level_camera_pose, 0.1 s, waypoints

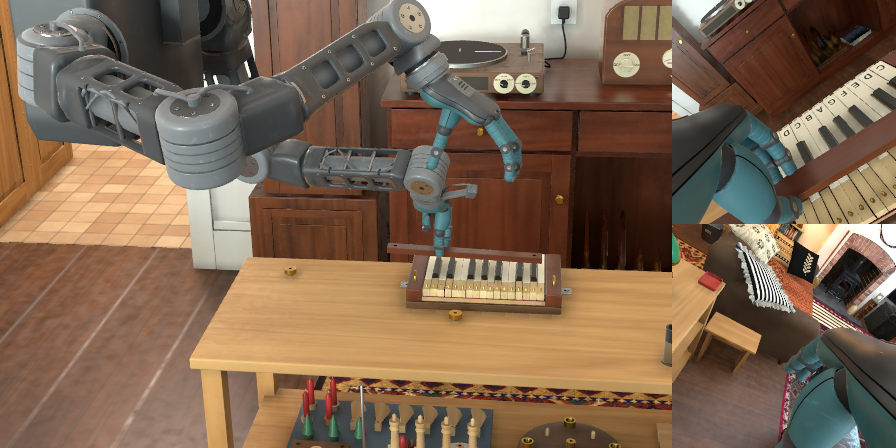R 173 553 1505, 0 100 0, 94 0 -35, 96, tips 15 -12 123, 21 106 124, 4 106 125, -13 107 122. L 169 902 1995, 0 100 -1, -17 -1 -98, 18, tips 15 -32 124, 24 -65 125, 6 -65 125, -10 -43 56. Base. Camera 1019, -2 39 92, 100 4 0
R543638626500600500594500465096t500500500i500500500m500500500r500500500 L542726749500600499483499402018t500500500i500500500m500500500r500500500 B500500500

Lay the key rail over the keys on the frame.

L550728747500600499483500401004t503473489i498514495m499514494
